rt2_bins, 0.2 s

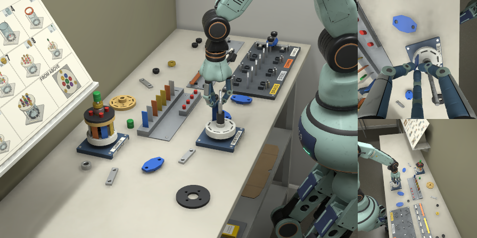R 345 -37 118, 1 -2 -100, -23 97 -2, 8, tips 0 -15 147, 9 5 146, -9 5 146. Base. Camera 636 1422 977, -10 -84 -52, -99 15 -4

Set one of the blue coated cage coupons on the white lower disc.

0 133 114 149 128 128 110 230 128 126 127 132 130 128 125 130 128 128 128 128
